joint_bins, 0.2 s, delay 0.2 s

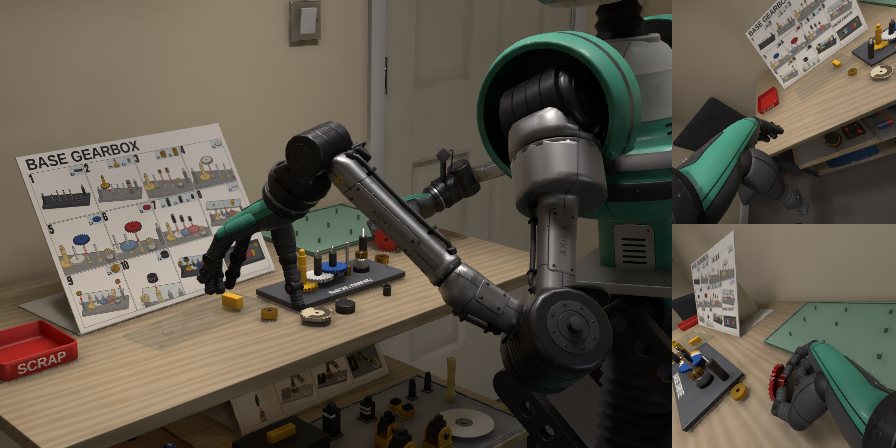R joints 54 51 -66 63 142 -44 -27, 576 -226 19, -16 78 -60, 98 20 0, 7, tips 18 31 106, 18 61 108, 6 44 68, -10 41 60, -21 41 54. L joints -21 33 58 134 63 -91 -8, 315 456 174, 0 0 -100, -100 0 0, 96, tips 15 12 123, 21 -106 124, 4 -106 125, -13 -107 122, -28 -104 102. Torso joints 232. Base. Camera -413 1284 580, 57 -77 -28, -80 -59 0

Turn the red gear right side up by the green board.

128 128 128 128 128 128 128 42 128 125 128 128 132 128 128 128 130 128 128 129 128 128 129 128 128 128 128 128 128 128 255 128 128 128 128 128 128 128 128 128 128 128 128 128 128 128 128 128 128 128
